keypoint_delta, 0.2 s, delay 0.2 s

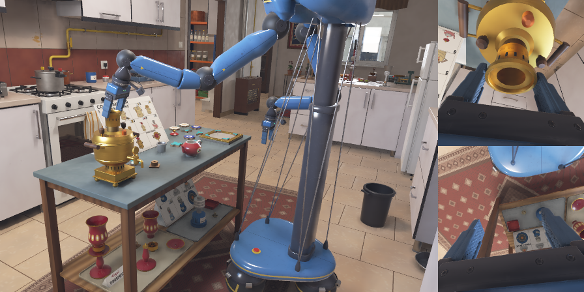R 314 529 1858, -4 100 3, -52 0 -86, 94. L -420 283 1302, -32 94 11, -32 1 -95, 75. Base. Camera 1330, 1 30 95, 100 -5 0

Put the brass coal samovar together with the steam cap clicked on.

R500500500500500500500500500 L501509500501500509495501489 B500500500
